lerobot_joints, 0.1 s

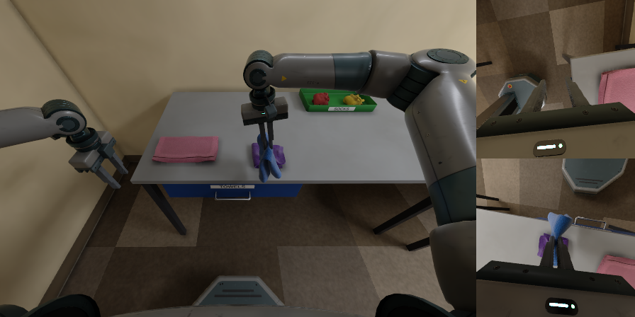R joints 97 23 -94 104 -86 99 -100, 570 -105 995, 0 -21 -98, 0 98 -21, 8. L joints 104 72 -114 118 89 -78 -44, 488 424 911, -1 0 -100, 100 -1 -1, 51. Torso joints 701. Base. Head 0 49. Camera 136 1 1423, 66 0 -76, 0 -100 0
{"right_j1.pos": 97.0, "right_j2.pos": 23.1, "right_j3.pos": -94.1, "right_j4.pos": 103.6, "right_j5.pos": -86.1, "right_j6.pos": 99.1, "right_j7.pos": -99.9, "right_grip.pos": 6, "left_j1.pos": 103.8, "left_j2.pos": 71.9, "left_j3.pos": -114.1, "left_j4.pos": 118.5, "left_j5.pos": 88.6, "left_j6.pos": -78.2, "left_j7.pos": -44.5, "left_grip.pos": 40, "t1.pos": 700.8, "forward.pos": 0.0, "left.pos": 0.0, "turn_left.pos": 0.0, "pan.pos": -0.1, "tilt.pos": 48.7}

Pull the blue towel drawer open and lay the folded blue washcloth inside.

{"right_j1.pos": 97.0, "right_j2.pos": 23.2, "right_j3.pos": -94.0, "right_j4.pos": 103.7, "right_j5.pos": -86.1, "right_j6.pos": 99.1, "right_j7.pos": -99.8, "right_grip.pos": 3, "left_j1.pos": 103.8, "left_j2.pos": 71.9, "left_j3.pos": -114.1, "left_j4.pos": 118.5, "left_j5.pos": 88.6, "left_j6.pos": -78.2, "left_j7.pos": -44.5, "left_grip.pos": 40, "t1.pos": 700.9, "forward.pos": -0.2, "left.pos": 0.1, "turn_left.pos": 0.0, "pan.pos": 0.0, "tilt.pos": 48.7}
